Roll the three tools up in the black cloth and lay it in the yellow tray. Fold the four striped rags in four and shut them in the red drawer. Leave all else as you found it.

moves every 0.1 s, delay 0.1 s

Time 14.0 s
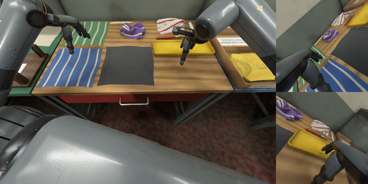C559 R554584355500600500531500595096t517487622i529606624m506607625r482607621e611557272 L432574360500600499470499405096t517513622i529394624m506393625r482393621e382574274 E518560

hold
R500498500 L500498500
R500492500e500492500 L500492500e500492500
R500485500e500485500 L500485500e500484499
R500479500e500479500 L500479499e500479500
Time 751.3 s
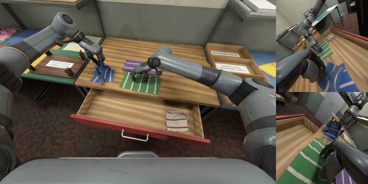C554 R503625364498600501403498522053t516512623i527581624m506582625r487540567e592570300 L440600376500600500402500517000t517457621i524442624m506446623r486458556e399552300 E500555

hold
hold
Rt500499501
hold
Rt500499500
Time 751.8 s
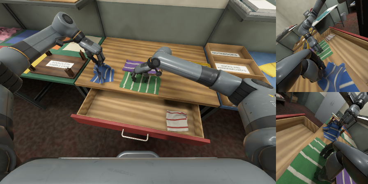C554 R503625365499600501403499522053t517512624i527581624m506582625r487540567e592571300 L440600376500600500402500517000t517457621i524442624m506446623r486458556e399552300 E500555

R501504500
R501505500
R501505500500500502500
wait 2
Rt500501501i500499501m500499500
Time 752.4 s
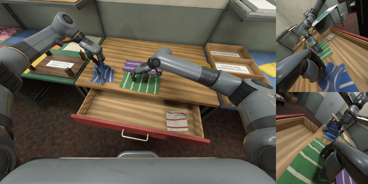C554 R503625365498600501403498523054t517511623i527581624m506582625r487540567e592571300 L440600376500600500402500517000t517457621i524442624m506446623r486458556e399552301 E500555

R500505500t500503501i500498501m500498500
Rt500506500i500497500m500497500r500500499
R499505501t500502500r500501500
Rt500504500i500498500m500498500r500501500
R498505500t501510499i500496499m500495499r500500498
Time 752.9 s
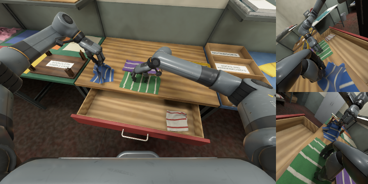C554 R503625365498600501403498523051t517512624i526579625m506579625r487540566e592571300 L440600376500600500402500517000t517457621i524442624m506446623r486458556e399552301 E500555

R498505500t500505500i500499500m500498500r500499500
R498505500t500506500i500497500m500497500
R498505500t500502500i500500501m500500501r500500501 L499500500
Rt501505500i500498500m500498500
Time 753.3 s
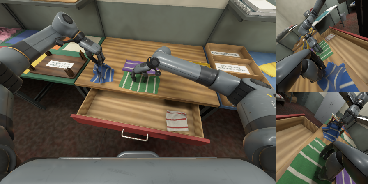C554 R502625365498600501403498523046t516514624i526576625m506576625r487540566e591571301 L440600376500600500402500517000t517457621i524442624m506446623r486458556e399552301 E500555

R498505500t501512499i500496499m500495499r500501498
Rt500506500i500498500m500498500r500500501
R499505500t500501500r500500501
R499505500500500502500t501506500i500496500m500497500r500500499
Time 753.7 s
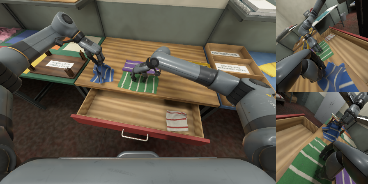C554 R501625365498600501403498522038t516518623i526573624m506572624r487541566e591571301 L439600376500600500402500517000t517457621i524442624m506446623r486458556e398552300 E500555

R498505500t500502500i500499500m500499500r500500501
Rt501504500i500498500m500498500r500500501
Rt500504500i500501500m500501500r500500501 L501501502
R500505500t501505500
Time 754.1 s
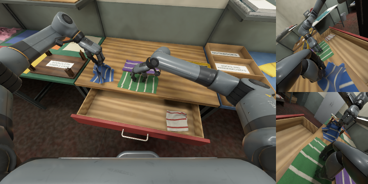C554 R501625365497600501403497523037t516518624i526571625m506571625r487540567e591571301 L439600376500600500402500517000t517457621i524442624m506446623r486458556e398552300 E500555

Rt501506500
Rt501506500
hold
Rt501505500
hold
R499505500499500500500
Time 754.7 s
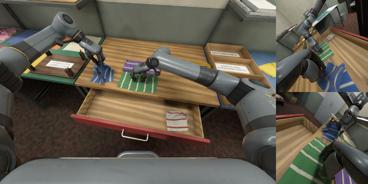C554 R501625365497600502403497522034t517521624i526572625m506572625r487540567e591571301 L440600376500600500402500517000t517457621i524442624m506446623r486458556e399552301 E500555

R499505500499500498500
hold
hold
hold
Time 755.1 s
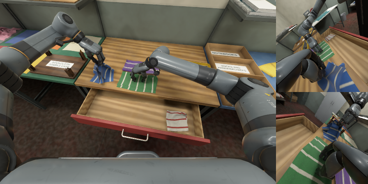C554 R501625365500600501403499523033t517522624i526572625m506572625r487540567e590571301 L440600376500600500402500517000t517457621i524442624m506446623r486458556e399552301 E500555

hold
R500505499500500502500t500502499
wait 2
Rt501502500
hold
Ri500499500m500499500
R499505500t501504500i500497500m500497500r500500499
R498505500499500501500t501509499i500495499m500495499r500500497
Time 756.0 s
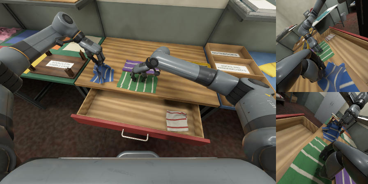C554 R501625365498600501403498523033t517522623i526572625m506572625r487540567e590571301 L440600376500600500402500517000t517457621i524442624m506446623r486458556e399552301 E500555

Rt501517496i499492498m500492497
R498505500t502519495i499491498m500492497r500500497
Ri499493498m500494498r500500497
R499502500i500495499m500496499r500500497
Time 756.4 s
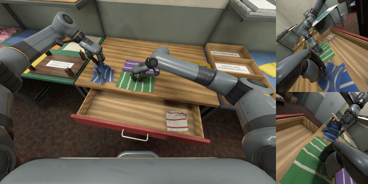C554 R500626365498600501403498523011t518536620i525564623m506563622r487540564e590572301 L440600376500600500402500517000t517457621i524442624m506446623r486458556e399552300 E500555

Rt500502500m500497500r500500497
R499502500i500497500r500500497
Rt500501501
R499502500500500500500t499499502i500499501m500500501r500501498 L500500500
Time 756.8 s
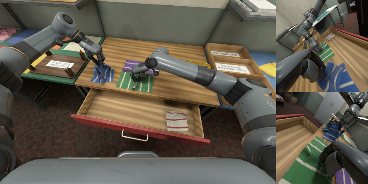C554 R500626365497600501403497523002t518541619i525560622m506560622r487541560e589572301 L440600376500600500402500517000t517457621i524442624m506446623r486458556e399552300 E500555

Rt499497502i500500501r500501498
Rt499495502m500501501
Rm500500501r500501500
Rt499495502i500501501r500500502
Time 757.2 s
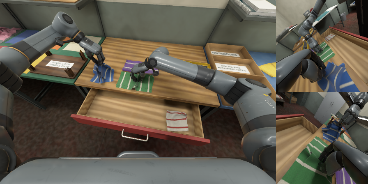C554 R499626365497600501403497523003t518540621i525559623m506560623r487541557e589572301 L440600376500600500402500517000t517457621i524442624m506446623r486458556e399552301 E500555

Rt499494502m500501501r500500503
Rm500501501r500499503
Rr500499503
Rr500499503
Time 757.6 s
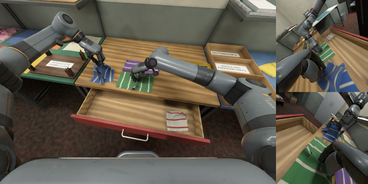C554 R499626366497600501403497523005t518538622i525559624m506560624r487541561e589572301 L440600376500600500402500517000t517457621i524442624m506446623r486458556e399552301 E500555

hold
R501502500r500500502
R501500500
R500497500t499496501
R499495500r500500501
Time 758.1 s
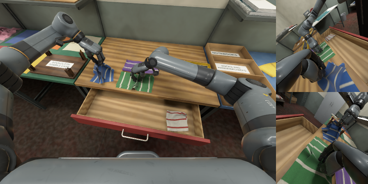C554 R499625365497600501403497523007t517536622i525559624m506560624r487540564e589572301 L440600376500600500402500517000t517457621i524442624m506446623r486458556e399552300 E500555

R499494500t500498501i500501500
R499495500t500496500i500503500m500503500r500500501
R498496500t500495500i501505500m500505500r500500502
Rt500492500i501509500m500508500e500495502
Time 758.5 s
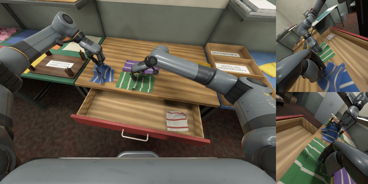C554 R499623365497600501403497523012t517532623i525561624m506561624r487540565e589571302 L440600376500600500402500517000t517457621i524442624m506446623r486458556e399552300 E500555

R499498500t500496500i500505500m500504500
Rt500494500i501506500m500506500
R499500500
hold
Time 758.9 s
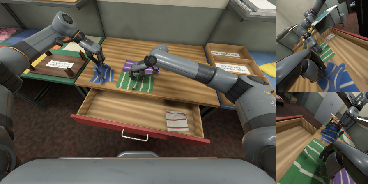C554 R498623365497600501403497523027t517525623i525569624m506569624r487540566e589569302 L440600376500600500402500517000t517457621i524442624m506446623r486458556e399552300 E500555

R500500500
hold
Rt500497500i500503500m500502500
R500500500
Rt500496500i500504500m500504500
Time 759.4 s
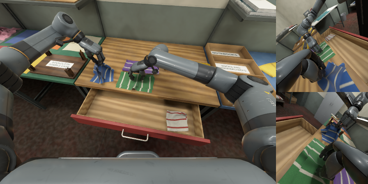C554 R498623366497600501403497523035t517521623i526573624m506573624r487540566e589570302 L440600376500600500402500517000t517457621i524442624m506446623r486458556e399552300 E500555

R499500500
hold
hold
R500501500t500497500i500502500m500502500
hold
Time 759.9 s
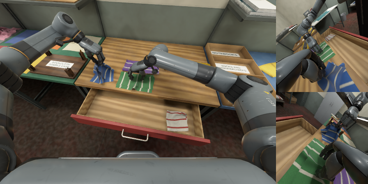C554 R498623366497600501403497523041t517518623i526576624m506576624r487540566e589570302 L440600376500600500402500517000t517457621i524442624m506446623r486458556e399552300 E500555

R500501500
hold
hold
R499500496500499500500t500499500i500502500m500502500
R498501492500498500500t500498500
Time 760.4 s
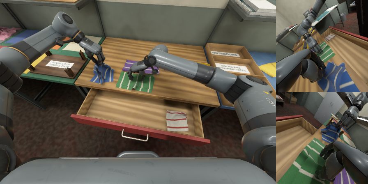C554 R498623366497600501403497523046t516516623i526578624m506578624r487540566e589570302 L440600376500600500402500517000t517457621i524442624m506446623r486458556e399552300 E500555

R498501491500497500500m500502500
R498502493
R499504496
R500505498
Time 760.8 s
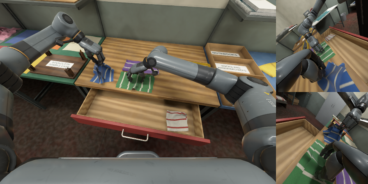C554 R497624363497600500402497519049t516514623i527579624m506580624r487540566e589570302 L440600376500600500402500517000t517457621i524442624m506446623r486458556e399552300 E500555

R500505499
R500505499
R500504499
Rt501500501
